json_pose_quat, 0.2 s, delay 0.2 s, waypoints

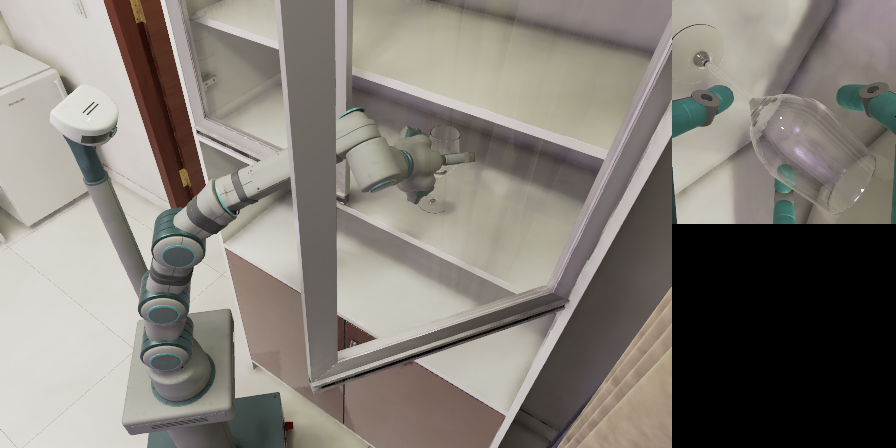R 702 113 590, 67 57 -47, 35 30 88, 109, tips 0 -63 179, 56 33 179, -56 32 179. Camera 337 -738 1269, 11 71 -70, 99 -16 -1
{"arm": {"position": [0.702, 0.113, 0.590], "rotation": [0.218, 0.358, 0.778, 0.468], "gripper": 0.109, "thumb": [0.000, -0.063, 0.179], "index": [0.056, 0.033, 0.179], "middle": [-0.056, 0.032, 0.179]}}

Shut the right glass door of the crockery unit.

{"arm": {"position": [0.691, 0.104, 0.595], "rotation": [0.216, 0.359, 0.779, 0.466], "gripper": 0.144, "thumb": [0.000, -0.086, 0.179], "index": [0.075, 0.043, 0.179], "middle": [-0.074, 0.043, 0.179]}}
